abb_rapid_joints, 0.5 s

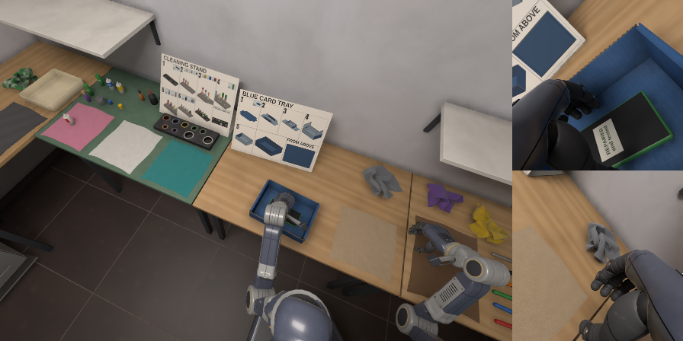R joints 0 35 1 114 15 -110 -12, 487 -152 172, 6 3 -100, 93 37 7, 39, tips 15 20 124, 21 74 126, 4 74 126, -13 75 122, -27 76 109. L joints 61 18 -41 108 26 -85 -18, 466 314 37, 2 1 -100, -99 12 -2, 80, tips 14 1 124, 22 -93 125, 4 -94 125, -12 -94 122, -28 -92 108. Torso joints 500. Base. Camera 61 334 1004, 48 15 -86, 37 -93 5
T_ROB_R: MoveAbsJ [-0.2,35.2,1.1,114.2,15.0,-110.0,-12.2], vmax, fine, tool0;
T_ROB_R: g_MoveTo 39.5;
T_ROB_R: Set_thumb [14.7,19.7,124.4];
T_ROB_R: Set_index [21.1,74.2,125.6];
T_ROB_R: Set_middle [3.7,74.1,125.5];
T_ROB_R: Set_ring [-12.8,74.8,121.5];
T_ROB_R: Set_little [-27.1,76.3,109.4];
T_ROB_L: MoveAbsJ [60.6,18.4,-41.0,107.9,26.2,-84.8,-17.7], vmax, fine, tool0;
T_ROB_L: g_MoveTo 79.9;
T_ROB_L: Set_thumb [14.0,1.1,124.1];
T_ROB_L: Set_index [21.6,-93.2,125.4];
T_ROB_L: Set_middle [4.0,-94.3,125.4];
T_ROB_L: Set_ring [-12.4,-94.1,122.0];
T_ROB_L: Set_little [-27.9,-91.9,108.3];
Set_torso [499.8];
Set_base [0.0,0.0,0.0];

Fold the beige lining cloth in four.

T_ROB_R: MoveAbsJ [-0.2,35.3,1.1,114.2,15.0,-110.1,-12.2], vmax, fine, tool0;
T_ROB_R: g_MoveTo 39.7;
T_ROB_R: Set_thumb [14.8,19.4,124.4];
T_ROB_R: Set_index [21.1,73.5,125.6];
T_ROB_R: Set_middle [3.8,74.2,125.5];
T_ROB_R: Set_ring [-12.8,74.5,121.5];
T_ROB_R: Set_little [-27.2,76.1,109.4];
T_ROB_L: MoveAbsJ [54.5,31.5,-40.2,114.5,31.0,-97.6,-3.2], vmax, fine, tool0;
T_ROB_L: g_MoveTo 71.7;
T_ROB_L: Set_thumb [14.8,-8.5,125.1];
T_ROB_L: Set_index [20.5,-89.8,125.9];
T_ROB_L: Set_middle [4.0,-92.6,125.3];
T_ROB_L: Set_ring [-12.4,-91.6,122.0];
T_ROB_L: Set_little [-28.4,-92.8,107.9];
Set_base [0.0,0.2,0.0];
